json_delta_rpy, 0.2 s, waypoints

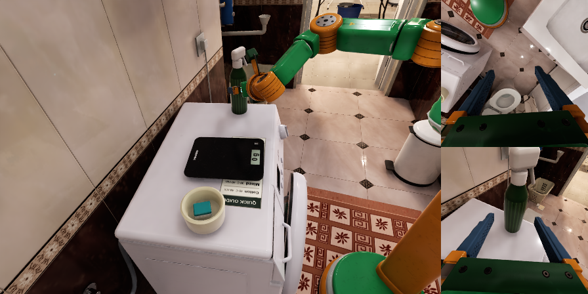R 309 -535 134, -20 -87 -45, -98 22 1, 80. L 347 252 299, 0 0 -100, 0 100 0, 80. Camera 652 84 513, -27 -70 -66, -90 43 -9

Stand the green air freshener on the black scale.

{"right": {"position": {"x": -0.8, "y": -3.7, "z": -1.7}, "rotation": {"roll": -0.1, "pitch": 0.0, "yaw": 0.0}}, "left": {"position": {"x": 0.0, "y": -0.1, "z": 0.0}, "rotation": {"roll": 0.0, "pitch": -0.1, "yaw": 0.0}}}
